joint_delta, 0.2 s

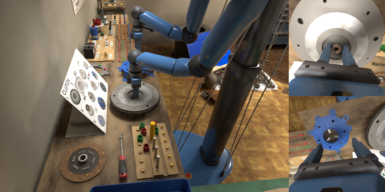R joints 22 -1 114 0 -113 -22, 394 -342 200, 0 0 -100, 0 100 0, 94. L joints -36 13 75 0 -88 38, 430 -41 80, 0 -1 -100, -3 100 -1, 38. Torso joints 832. Base. Camera 478 809 742, -9 -78 -63, -99 10 1

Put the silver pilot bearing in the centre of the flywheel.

L501502510499488499500 B500500500
